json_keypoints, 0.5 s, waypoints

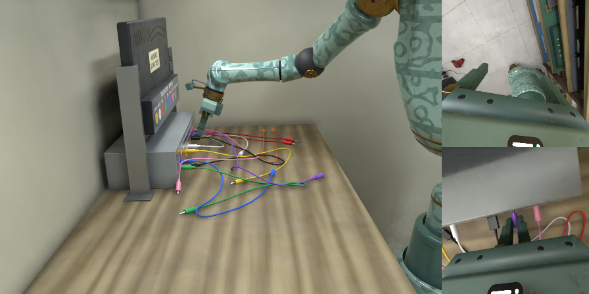R 147 -797 834, 23 -31 -92, -80 -60 0, 11. L 461 243 885, 0 0 -100, 0 -100 0, 110. Base. Camera 1176 181 1230, -72 -62 -31, -64 77 -5
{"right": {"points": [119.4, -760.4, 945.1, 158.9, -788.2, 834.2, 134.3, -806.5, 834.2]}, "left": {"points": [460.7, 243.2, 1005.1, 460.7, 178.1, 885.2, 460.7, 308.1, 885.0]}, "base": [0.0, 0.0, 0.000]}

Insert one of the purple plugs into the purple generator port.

{"right": {"points": [125.2, -767.3, 944.7, 161.0, -799.0, 834.2, 145.0, -811.0, 834.2]}, "left": {"points": [461.2, 241.9, 1005.0, 461.1, 176.9, 885.0, 461.1, 306.9, 885.0]}, "base": [0.1, -0.1, 0.000]}
